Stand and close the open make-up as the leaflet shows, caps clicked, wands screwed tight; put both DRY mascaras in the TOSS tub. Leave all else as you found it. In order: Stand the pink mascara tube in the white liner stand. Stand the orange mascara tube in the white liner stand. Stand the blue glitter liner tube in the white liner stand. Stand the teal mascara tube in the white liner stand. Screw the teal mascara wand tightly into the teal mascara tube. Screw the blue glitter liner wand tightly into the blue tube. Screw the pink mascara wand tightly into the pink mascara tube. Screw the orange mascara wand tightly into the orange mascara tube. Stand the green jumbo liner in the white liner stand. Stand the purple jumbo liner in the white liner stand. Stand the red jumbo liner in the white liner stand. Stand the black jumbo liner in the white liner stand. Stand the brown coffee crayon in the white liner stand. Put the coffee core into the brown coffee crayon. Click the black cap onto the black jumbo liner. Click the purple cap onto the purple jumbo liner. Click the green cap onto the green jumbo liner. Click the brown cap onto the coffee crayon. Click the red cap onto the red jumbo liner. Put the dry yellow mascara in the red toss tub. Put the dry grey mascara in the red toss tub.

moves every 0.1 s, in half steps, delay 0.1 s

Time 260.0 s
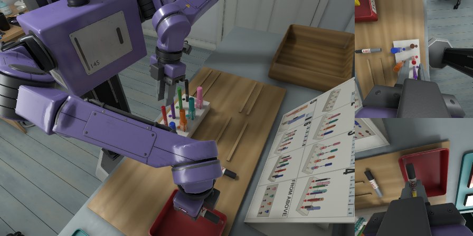C548 R499633295500600501449500414016e422561325 L479612368481597482430500571025e527556453

hold
R500500500500498500500
hold
hold
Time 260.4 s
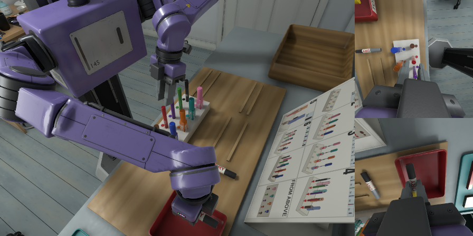C548 R498633294500600500449500414016e422561324 L479611368481597482430500571025e527556453

hold
R500516500
R500534500
R500552500
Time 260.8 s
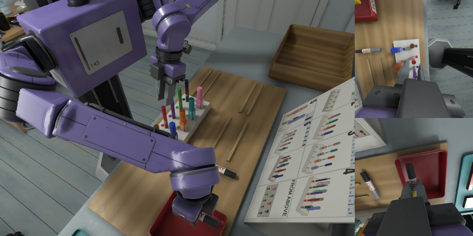C548 R498636294500600500450500414016e423563324 L479611368481597482430500571025e527556453

R500558500
R499558501
R500552500
R499536501
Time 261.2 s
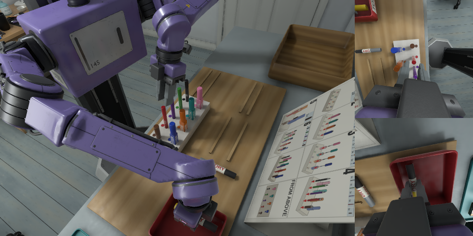C548 R498645294500600500450500414016e424567324 L479611368481597482430500571025e527556453

R500518500
hold
hold
hold
R500500500500500500513
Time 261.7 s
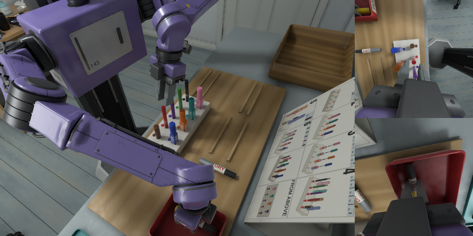C548 R498647294500600500450500414016e424568324 L479611368481597482430500571025e527556453

hold
hold
hold
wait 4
R500472500e493490496
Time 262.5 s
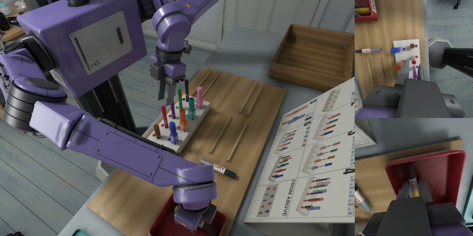C548 R498647294500600500450500414029e424568324 L479611368481597482430500571025e527556453

R502446504e490478496
R506418514
R515408531
R533412561
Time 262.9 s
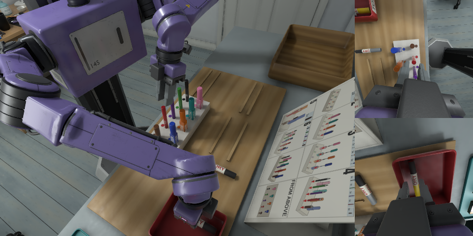C548 R499637296500600500450500414029e423563324 L479612368481597482430500571025e527556453

R548428592
R558458616
R563486623e542488546
R561522622
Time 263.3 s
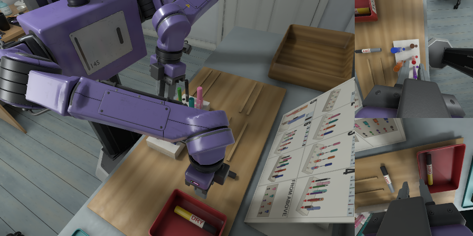C548 R508628312500600500450500414029e428557331 L479611368481597482430500571025e527556453

R558548610
R545560589
R533556567
R521536539
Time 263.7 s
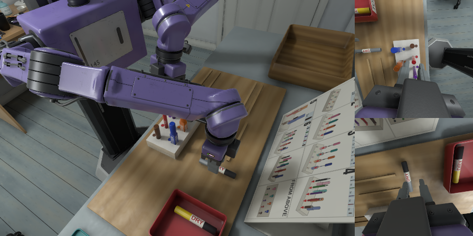C548 R515635327499600500450499414029e434560337 L479612368481597482430500571025e527556453

R509518520
hold
hold
R500500500
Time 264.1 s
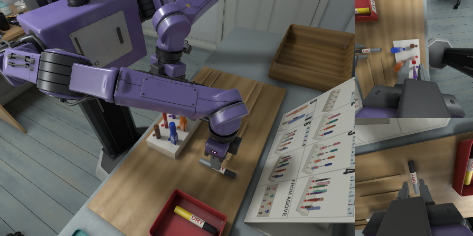C548 R517638331500600500450500414029e436562339 L479611368481597482430500571025e527556453

hold
R500512500
R499532499500502500500
R499550499
R499558499
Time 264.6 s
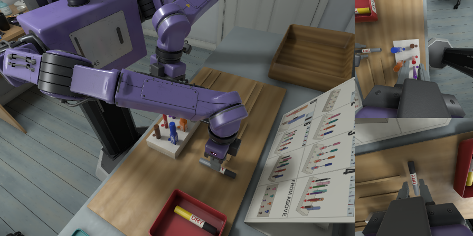C548 R517642331500600500449500414029e437564339 L479611368481597482430500571025e527556453

R499546499
R500528500
hold
hold
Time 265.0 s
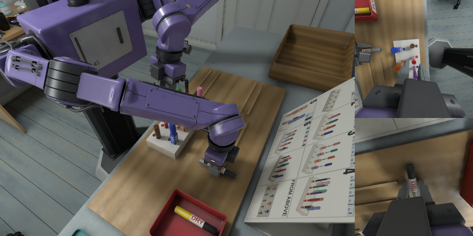C548 R517648330500600500449500414029e438567340 L479611368481597482430500571025e527556453

hold
R500500500500500500471
hold
hold
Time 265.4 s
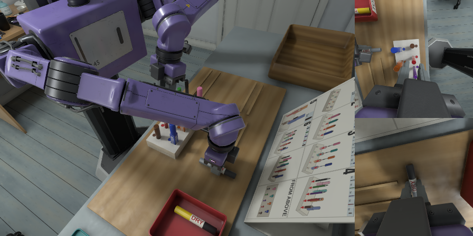C548 R517648330500600500449500414016e438567340 L479611368481597482430500571025e527556453

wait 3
R498470496e491486495
R493440487e483470486
R478412460
R461402430
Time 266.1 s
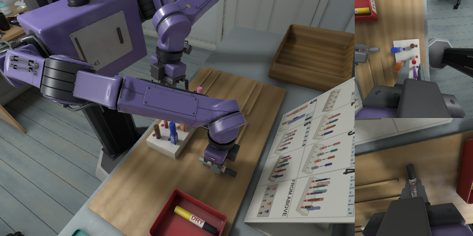C548 R517643329500600500449500414016e437565339 L479612368481597482430500571025e527556453

R447410402
R438426386
R433452373e442488451
R429478369
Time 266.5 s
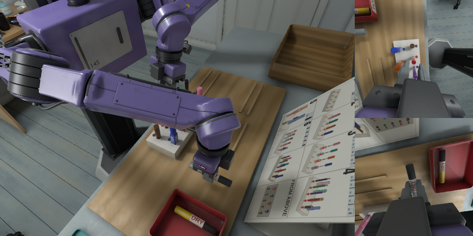C548 R507628311500600500449500414016e427557330 L479611368481597482430500571025e527556453

R429506366
R430526370
R441536391
R453534416
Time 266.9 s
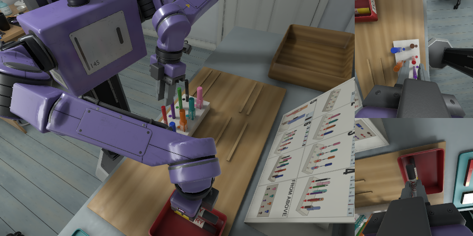C548 R497630292500600501449500414016e422559325 L479611368481597482430500571025e527556453

R470522450
R487512476
hold
hold
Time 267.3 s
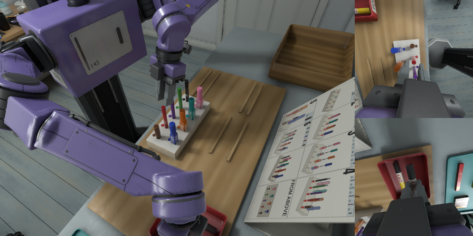C548 R492633284500600500449500414016e419563322 L479611368481597482430500571025e527556453

hold
R500516500500498500500
R500534500
R500552500
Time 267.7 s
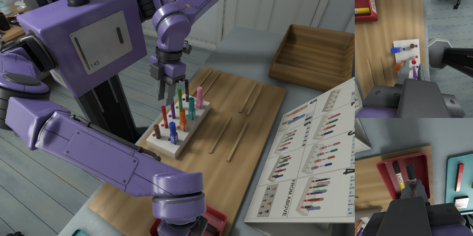C548 R492635284500600500450500414016e420564322 L479611368481597482430500571025e527556453

R500560500
R500558500
R500552500e503532497
R500534500
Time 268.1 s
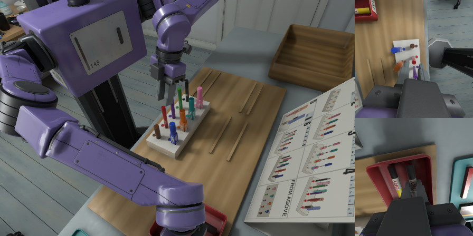C548 R492644283499600500450500414016e421568322 L479612368481597482430500571025e527556453

hold
hold
hold
hold
R500500500500500500513
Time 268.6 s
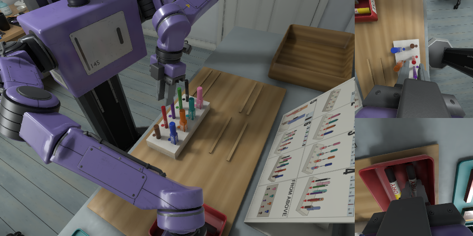C548 R492647283500600500450500414016e421571321 L479611368481597482430500571025e527556453

hold
hold
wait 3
R500474500 L498494523
R499448501 L494488547
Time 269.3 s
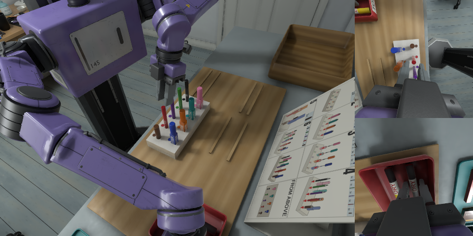C548 R492647283500600500450500414029e421571321 L479611368481597482430500571025e527556453

R492416503 L489480575
R480398503 L487474592
R456388503 L487476589
R435386502e419420481 L489480572e504496562
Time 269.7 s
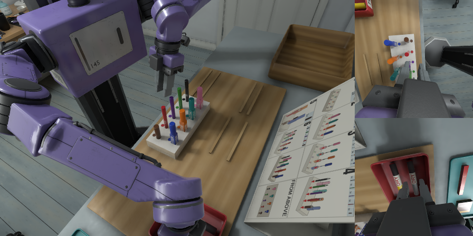C548 R491636284500600500450500414029e418564321 L478609378481596481430500571025e528554462

R419388503e405422481 L493488545e504502537
R417394504e406432485
R428410503
R445430503
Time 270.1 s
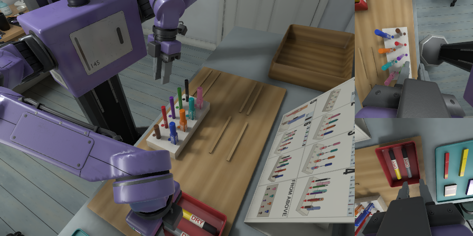C548 R479616284500600499450500414029e401548318 L476606387481596481430500571025e529554470

R468458502
R484478502
hold
hold
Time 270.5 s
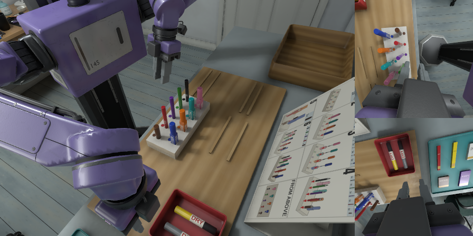C548 R473609284500600500450500414029e396545318 L476606387481597482430500571025e529554470

hold
hold
hold
hold
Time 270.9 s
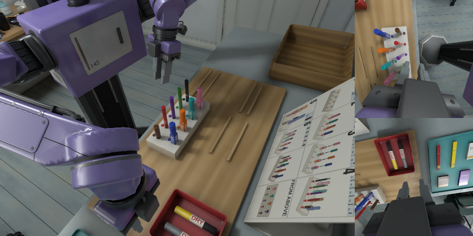C548 R473609284500600500450500414029e397545318 L476606387481597482430500571025e529554470

hold
hold
hold
hold
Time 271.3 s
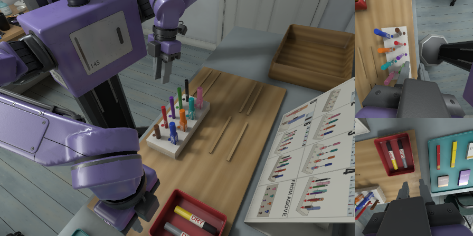C548 R473609284500600500450500414029e397545318 L476606387481597482430500571025e529554470

done
